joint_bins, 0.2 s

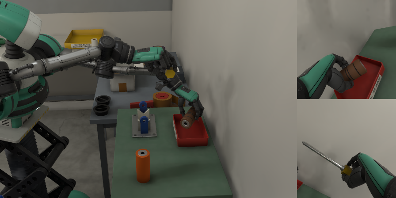R joints 140 39 -116 91 -116 38 -119, 676 -111 393, 57 13 -81, 79 18 58, 9, tips 16 35 122, 14 72 124, 6 45 62, -10 43 56, -22 41 51. L joints 76 19 -52 55 48 -55 10, 750 121 94, 16 -6 -98, -94 29 -17, 43, tips 15 -16 124, 24 -75 125, 6 -75 125, -10 -43 56, -22 -42 51. Torso joints 238. Camera 790 -1064 819, -17 86 -48, 98 18 -1

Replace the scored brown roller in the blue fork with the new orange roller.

128 128 128 128 128 128 128 0 128 128 128 128 128 128 128 128 128 128 128 128 128 128 128 126 127 128 127 127 130 128 76 128 128 128 128 128 128 128 128 128 128 128 128 128 128 128 128
